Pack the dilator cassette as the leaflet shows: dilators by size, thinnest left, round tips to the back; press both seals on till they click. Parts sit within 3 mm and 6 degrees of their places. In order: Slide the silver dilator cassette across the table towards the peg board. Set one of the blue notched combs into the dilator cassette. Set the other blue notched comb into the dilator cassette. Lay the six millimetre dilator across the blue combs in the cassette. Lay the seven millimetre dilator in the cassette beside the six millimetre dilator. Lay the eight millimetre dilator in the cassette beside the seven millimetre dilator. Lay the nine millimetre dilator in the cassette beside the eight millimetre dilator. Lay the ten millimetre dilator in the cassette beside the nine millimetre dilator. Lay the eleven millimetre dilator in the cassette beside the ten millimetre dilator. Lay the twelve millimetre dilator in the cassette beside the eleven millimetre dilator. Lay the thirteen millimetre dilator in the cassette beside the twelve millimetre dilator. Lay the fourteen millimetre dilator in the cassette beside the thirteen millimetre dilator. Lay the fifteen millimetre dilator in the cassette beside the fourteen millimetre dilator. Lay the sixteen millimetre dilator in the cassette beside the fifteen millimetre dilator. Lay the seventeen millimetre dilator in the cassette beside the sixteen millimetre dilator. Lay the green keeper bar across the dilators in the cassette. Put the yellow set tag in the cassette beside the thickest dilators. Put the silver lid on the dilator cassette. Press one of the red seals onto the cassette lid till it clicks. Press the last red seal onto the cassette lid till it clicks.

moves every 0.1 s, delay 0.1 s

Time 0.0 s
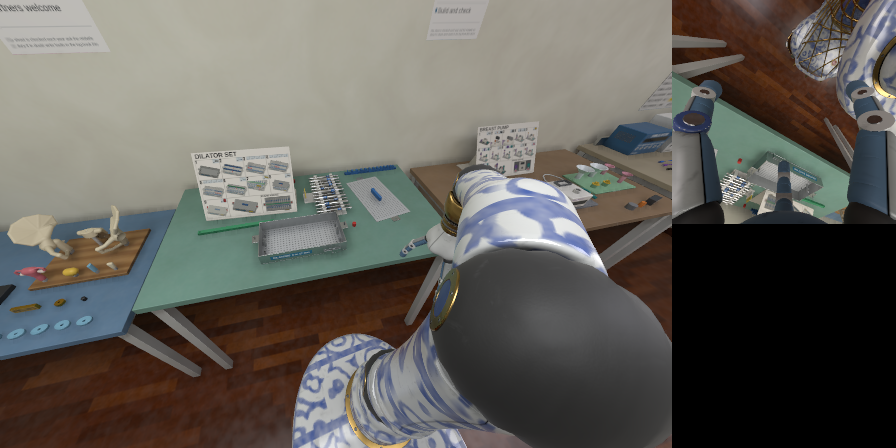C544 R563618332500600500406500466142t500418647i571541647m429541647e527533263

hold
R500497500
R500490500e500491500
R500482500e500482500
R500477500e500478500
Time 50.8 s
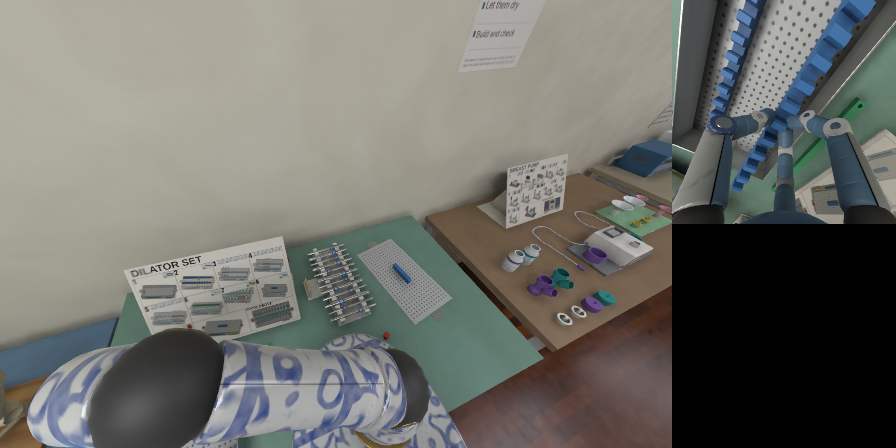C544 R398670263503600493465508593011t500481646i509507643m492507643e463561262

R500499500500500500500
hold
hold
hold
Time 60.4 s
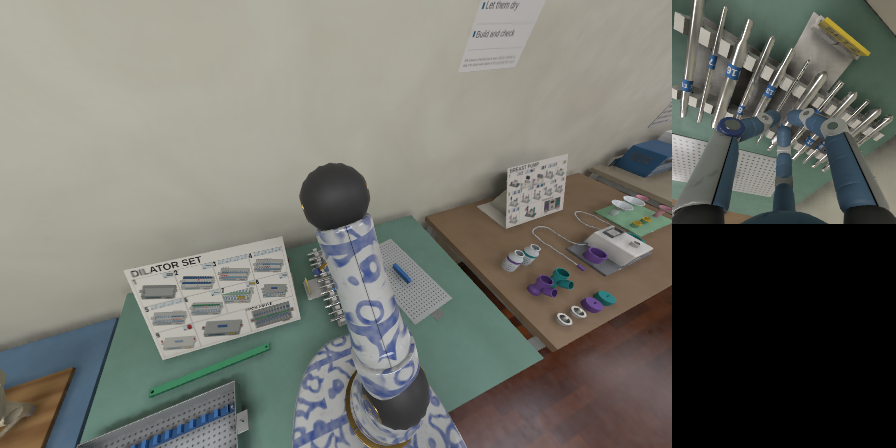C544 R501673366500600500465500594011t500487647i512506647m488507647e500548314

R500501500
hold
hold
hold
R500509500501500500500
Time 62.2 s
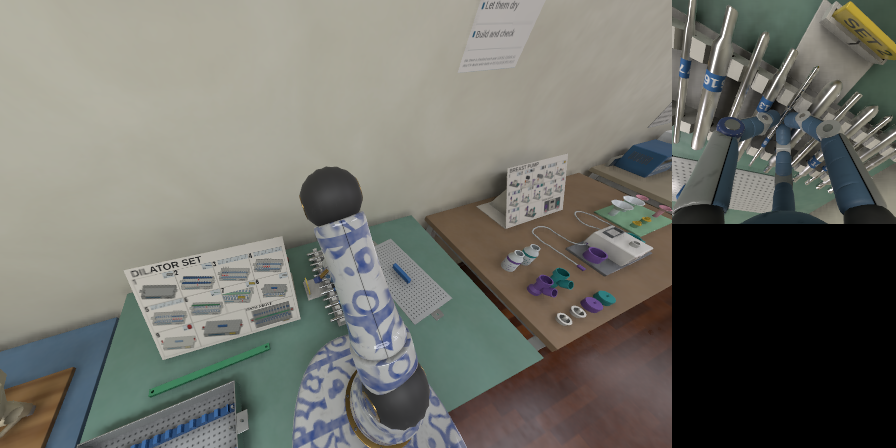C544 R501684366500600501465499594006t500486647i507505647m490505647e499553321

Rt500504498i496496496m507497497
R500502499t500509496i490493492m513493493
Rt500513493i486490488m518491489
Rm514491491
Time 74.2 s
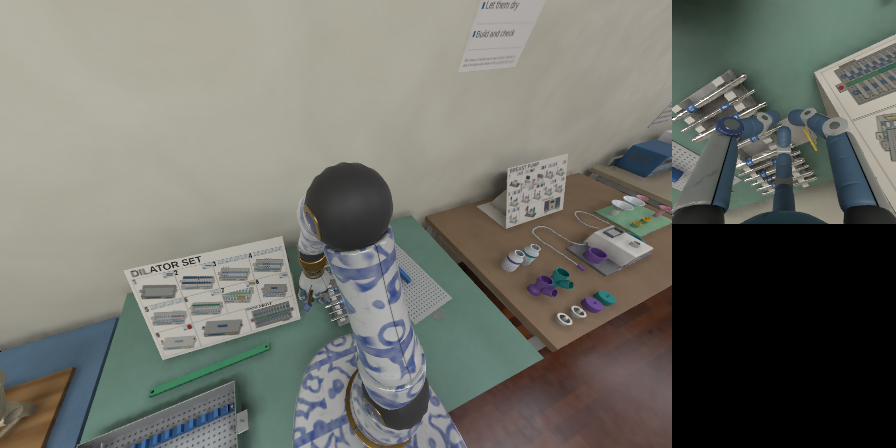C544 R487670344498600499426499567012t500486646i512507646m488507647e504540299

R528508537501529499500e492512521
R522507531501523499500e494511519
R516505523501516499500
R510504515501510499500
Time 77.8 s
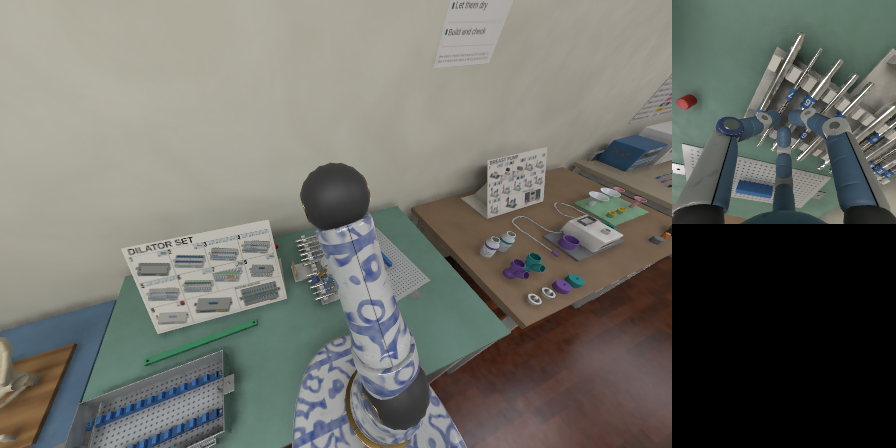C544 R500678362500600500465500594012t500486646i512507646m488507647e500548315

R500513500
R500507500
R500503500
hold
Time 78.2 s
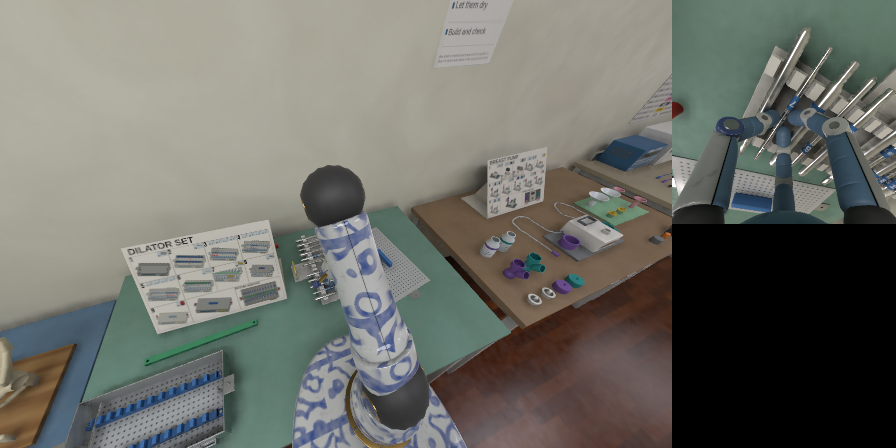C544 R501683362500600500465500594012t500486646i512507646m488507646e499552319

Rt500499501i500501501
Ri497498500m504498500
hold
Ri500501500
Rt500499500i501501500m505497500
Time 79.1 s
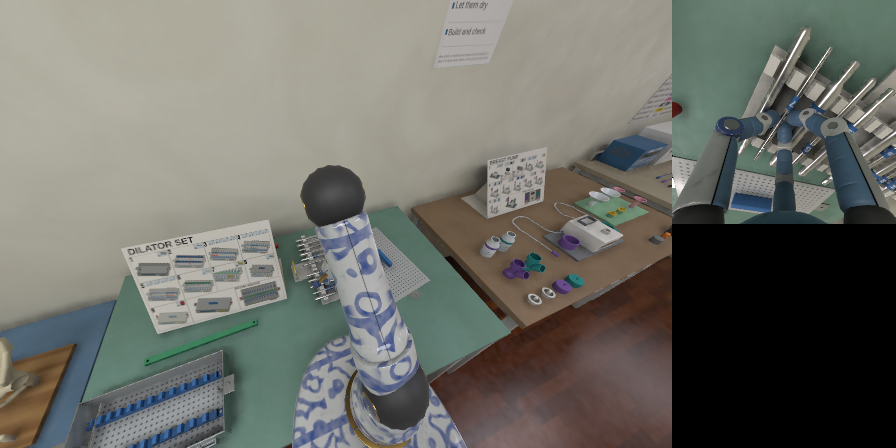C544 R501684362500600500465500594008t500486646i511506646m493506648e499552319

Rt500510495i487493493m512491491
Rt500511495i487492493m512490492
Ri489493493m512491491
hold
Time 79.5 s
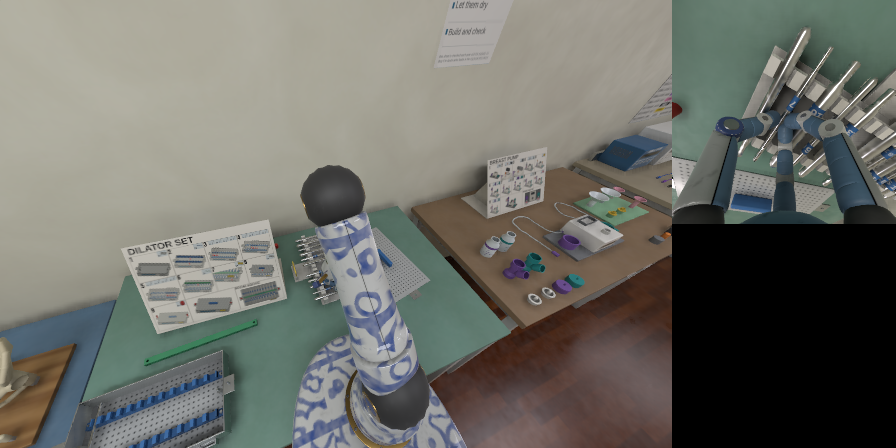C544 R501684362500600500465500594003t500487646i507505645m495505646e499552319

hold
R500487500
R499474499
R494465495500498500500
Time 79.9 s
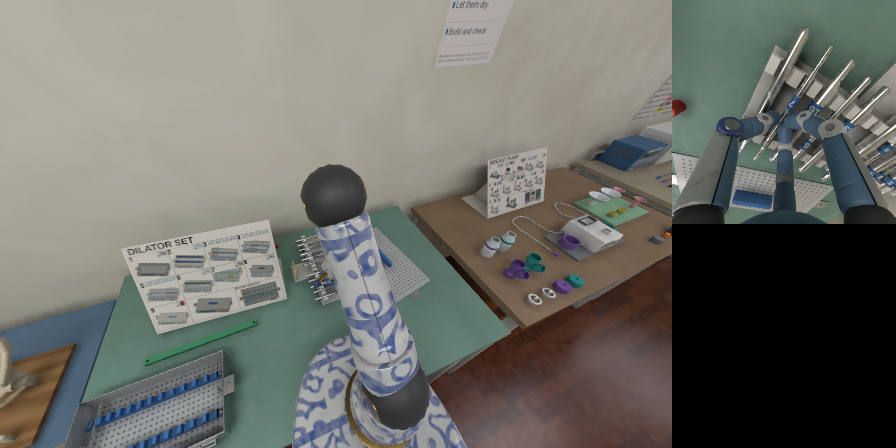C544 R501680361500600500465500594002t500487646i507505644m495505645e500551318

R487463491500496500500
R474470482500492501500
R462480473500487501500
R454490466499484501500
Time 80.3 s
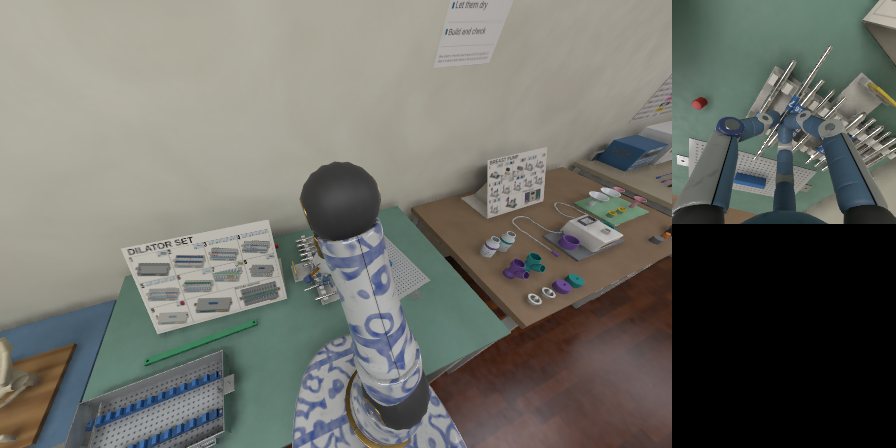C544 R492667356499600501457499590002t500487646i507504644m495504645e502543305

R449496463499484502500
R448499462499484502500
R448499462500483502500
R448499462500483502500
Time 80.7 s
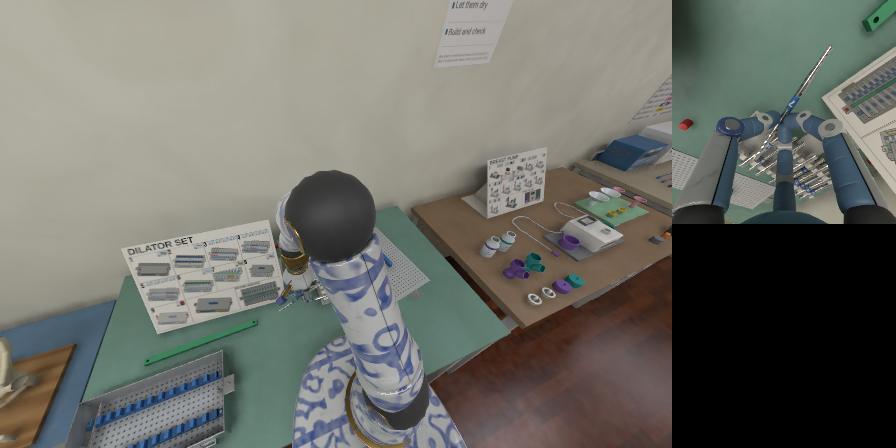C544 R471665340497600500437498578002t500487646i507504644m495504645e499540296

R448499461499483502500
R448500461499483502500
R448500461500483503500e481505487
R448500462500483503500
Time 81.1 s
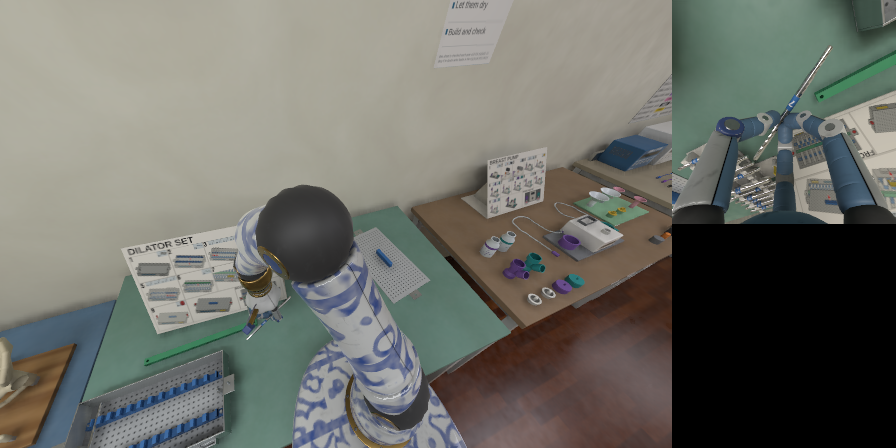C544 R449665324495600499420497559002t500487646i507504644m495504645e493541290

R448500462500483503500
R447500462500483503500
R448499462500484503500
R448499462500484503500
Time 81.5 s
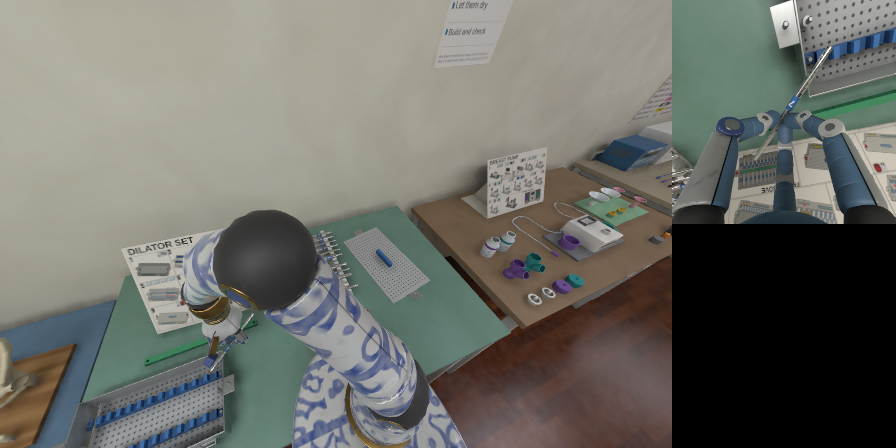C544 R426665308493600499407494537002t500487646i507504644m495504645e484544285

R448500462500483503500
R448500462501483503500
R448500462501483503500
R448499462501483503500
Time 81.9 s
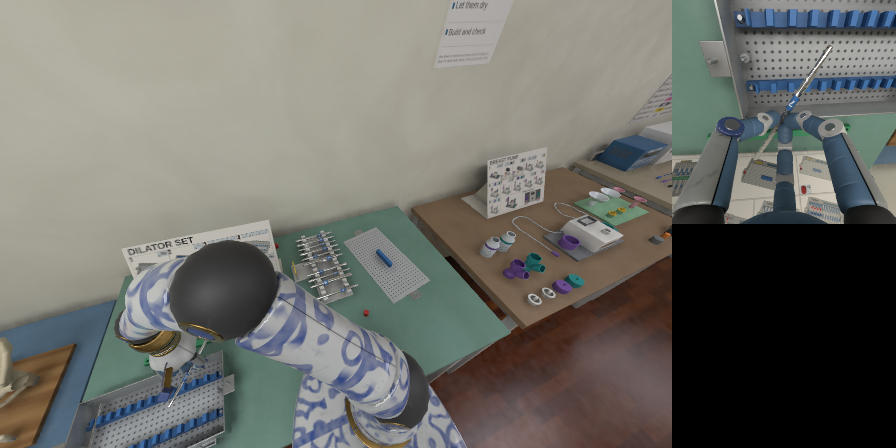C544 R404665291490600498401491513002t500487646i507504644m495504645e473551281

R448499463501484503500
R448500463501484503500e472529485
R447500463501484503500e471534484
R447501463501483503500e471540485
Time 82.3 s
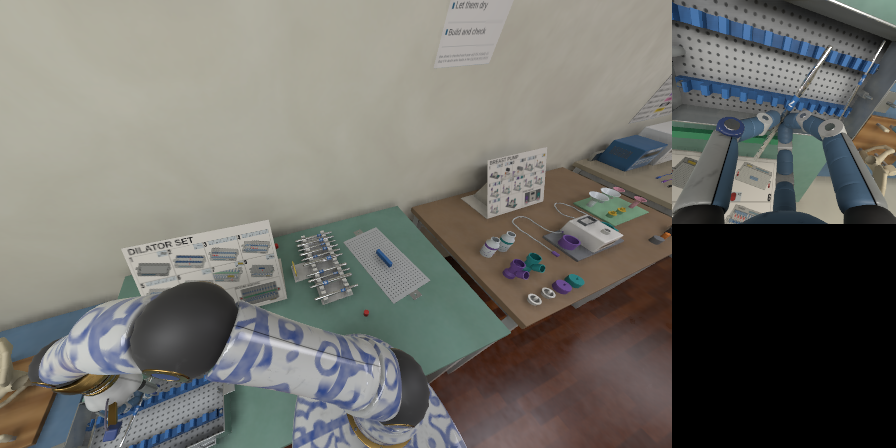C544 R381665275489599497401489489002t500487646i507504644m495504645e461562275

R449504465501484504500
R457510472501487504500
R468515480501490503500
R481516489
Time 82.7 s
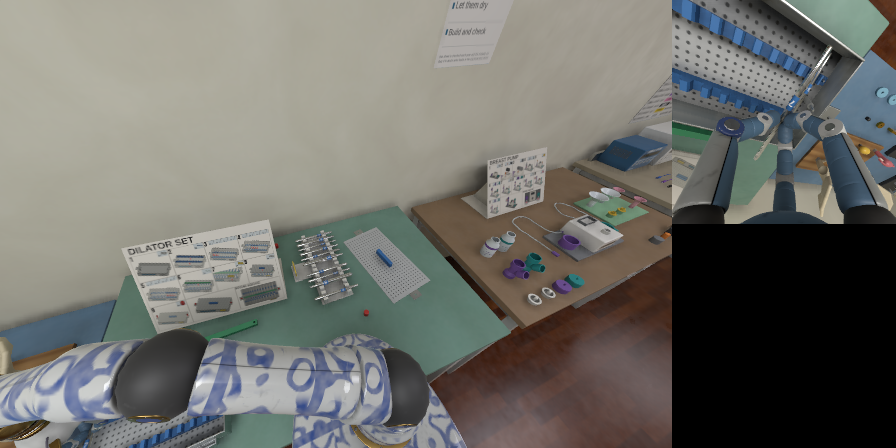C544 R362667261487599496406486468002t500487646i507504644m495504645e450581269

R491514496500498501500
R497511500500499501500
R499507501
R500503501
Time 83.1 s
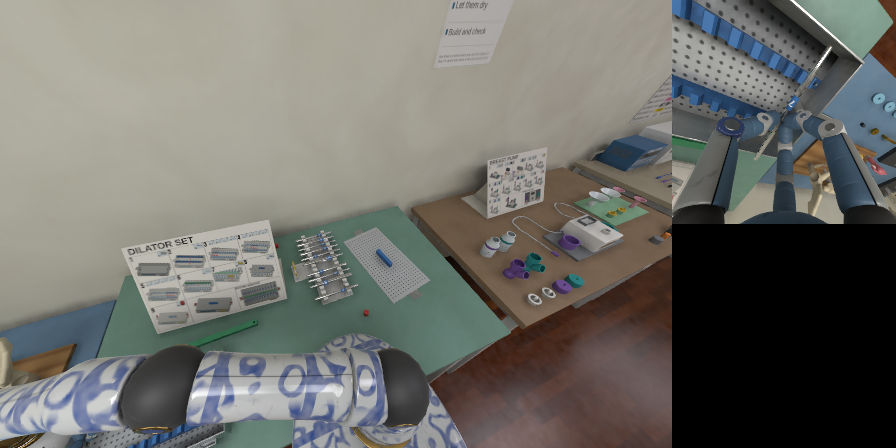C544 R358673259486599496408485465002t500487646i507504644m495504645e446591267

hold
hold
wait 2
R501507499500500501500
R502515497
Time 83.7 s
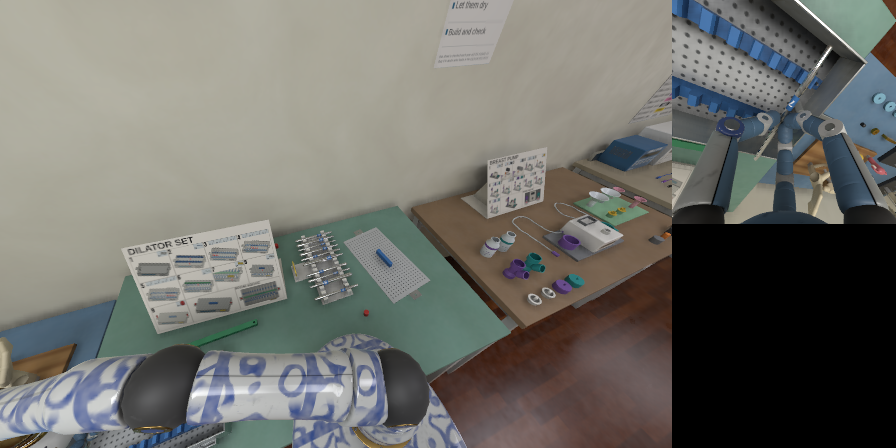C544 R358673259485599496408485465002t500487646i507504644m495504645e446591267

R502518498501501501500
R501517499
R500513500
R500508500
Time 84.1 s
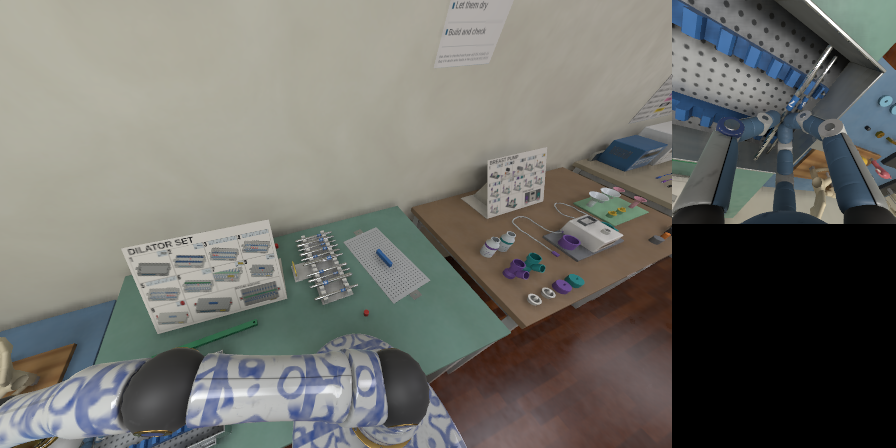C544 R358680258484599497408484465002t500487646i507504644m495504645e445592267

R500503500
Ri491494494m511492492
R501500500t500508496i494496496m507494495
Rt500502499i501500500m498500499
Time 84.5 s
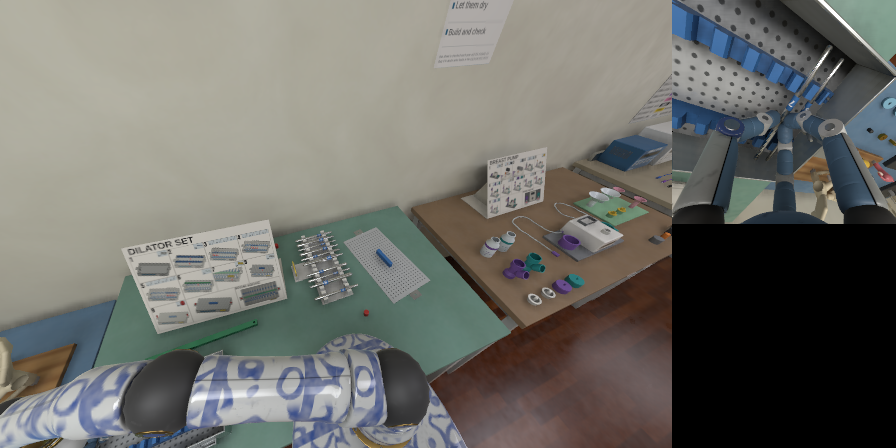C544 R358682258484599497408484465002t500487646i507504644m495504645e445594267

Rt500498500i506503502m492503501
Ri506503502m491503501
Rt500498501i506503502m491503502
Rm495502501
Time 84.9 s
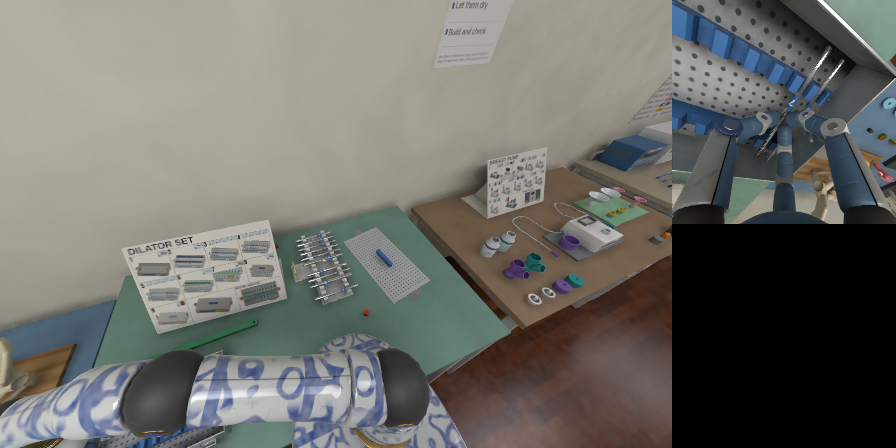C544 R359683258484599497408484465010t500485646i511506645m490506646e445593267

Rm499501500
Rm500501501
Ri502502501
hold
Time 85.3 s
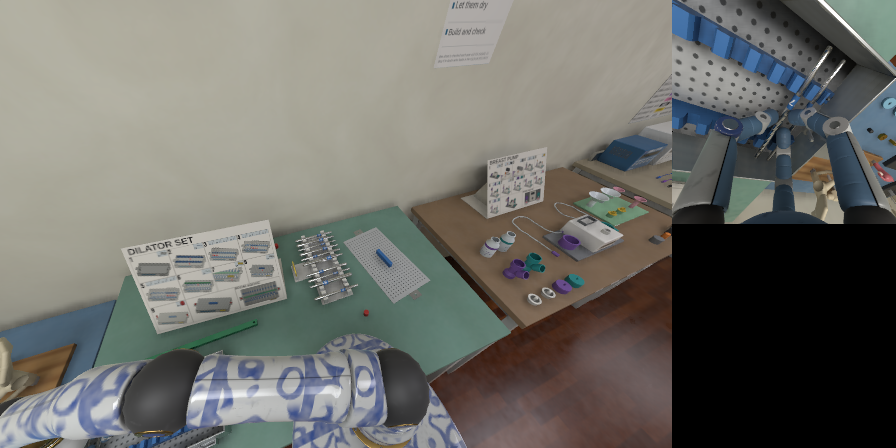C544 R359682258484599497408484465015t500484647i513507646m486507646e445593267

R500498500t500501499m501501500
R500487500
R500475500
R501465501500499500500i499500500
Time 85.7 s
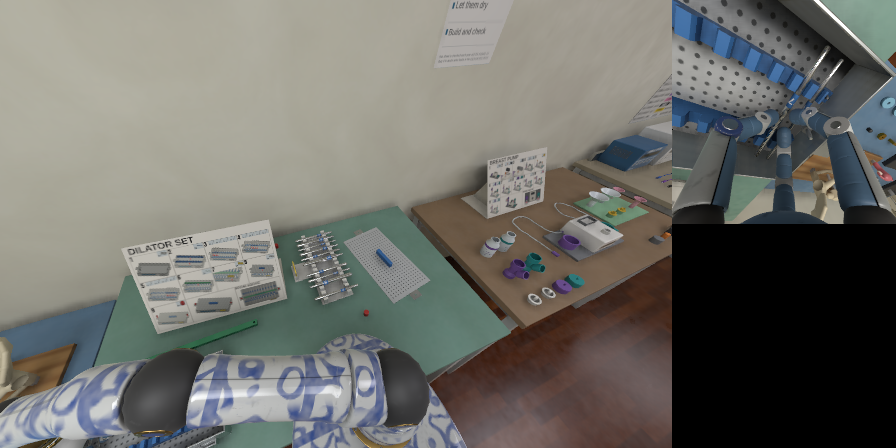C544 R359680258484599497408484465015t500485646i514508647m487508647e445592267

R504462504500498500500m500499500
R513463512500496499500i499499500
R523467521501493499500
R535476531502489499500
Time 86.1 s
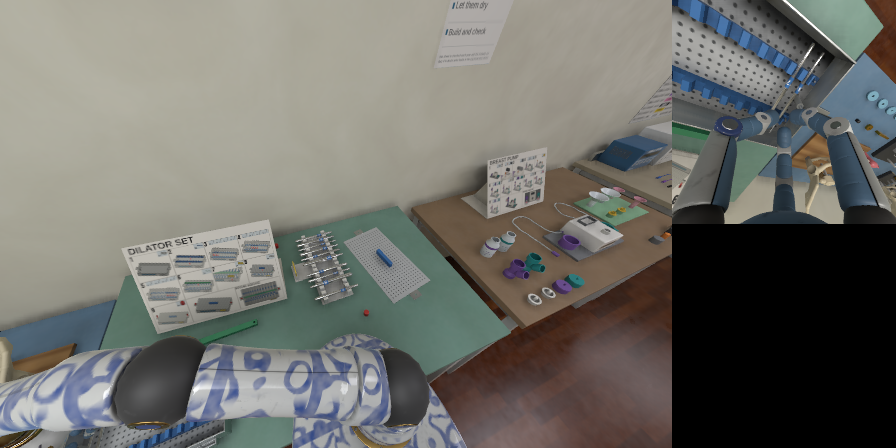C544 R361665261484599497409484462015t500485646i514508647m487508647e449582269

R545485539503486499500
R549492543503485498500
R550495544503484498500
R549496544502484498500
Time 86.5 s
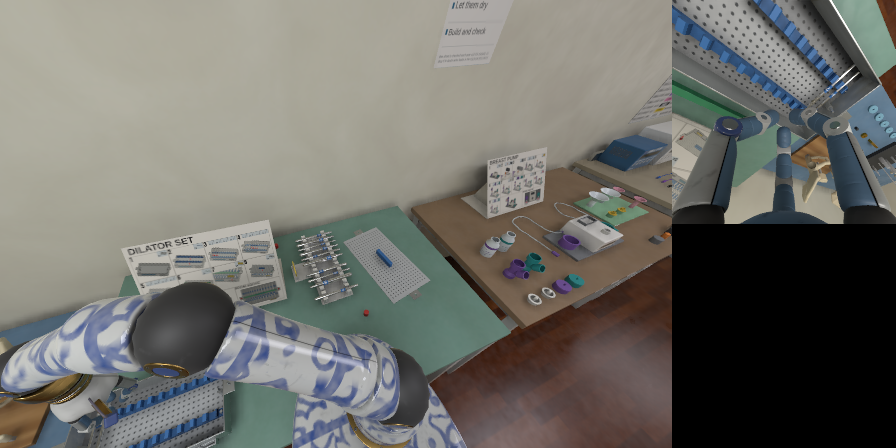C544 R378658276485599497417486446014t500485646i513508647m487507647e461563278

R550496545502484498500
R549497545503484498500e530478518
R550497545503484498500e530481516
R549497545502485498500
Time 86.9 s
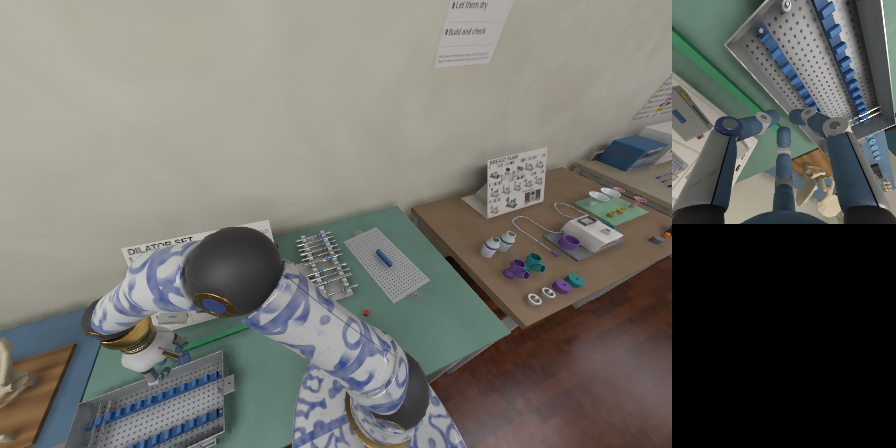C544 R399657294487599498432489427014t500485646i513508647m487507647e475551287

R549497546502485498500
R549497546502484498500
R548498545502484497500
R547498546502484498500
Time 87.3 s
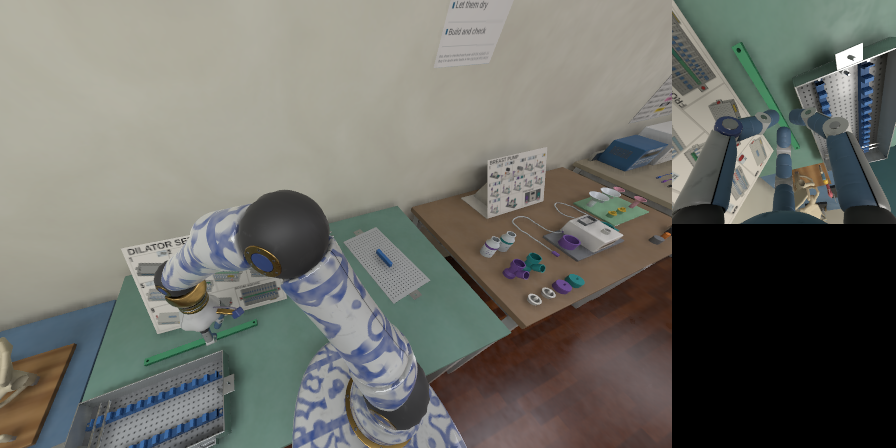C544 R420655314489599498450493414014t500485646i513508647m487507647e489544295

R546498547502484498500
R546499548502485498500
R545500549502485498500
R542501551502485498500
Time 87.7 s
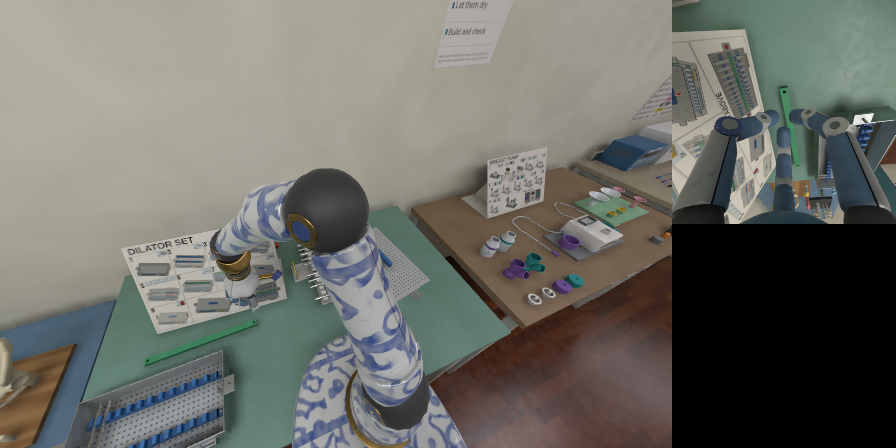C544 R440655333492600498471496404014t500485646i513508647m487507647e499542301

R539501552502484498500e511504518
R537503553502485498500
R535504555502485499500
R533506557502485499500
